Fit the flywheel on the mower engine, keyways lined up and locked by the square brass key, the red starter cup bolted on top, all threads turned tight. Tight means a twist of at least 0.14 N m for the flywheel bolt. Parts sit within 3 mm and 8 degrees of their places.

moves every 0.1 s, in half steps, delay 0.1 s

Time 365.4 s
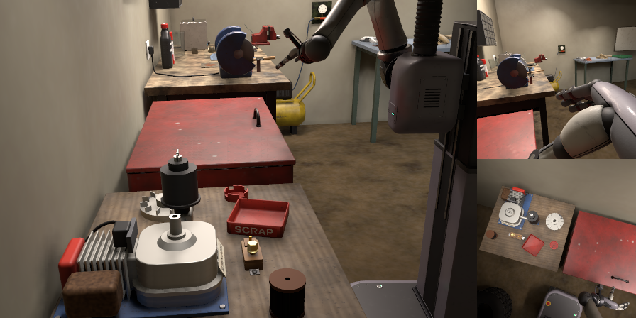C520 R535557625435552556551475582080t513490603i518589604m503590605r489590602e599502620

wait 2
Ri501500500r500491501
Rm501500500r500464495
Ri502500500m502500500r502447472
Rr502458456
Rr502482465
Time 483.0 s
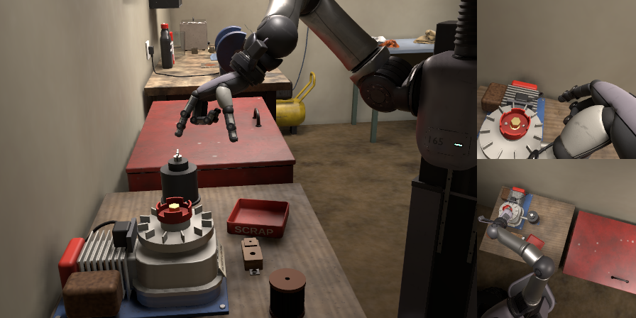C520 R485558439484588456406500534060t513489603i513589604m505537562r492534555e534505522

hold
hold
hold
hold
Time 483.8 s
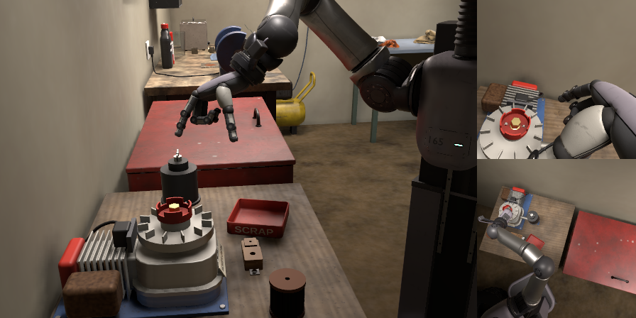C520 R485558439484588456406500534060t513489603i513589604m505537562r492534555e534505522

done
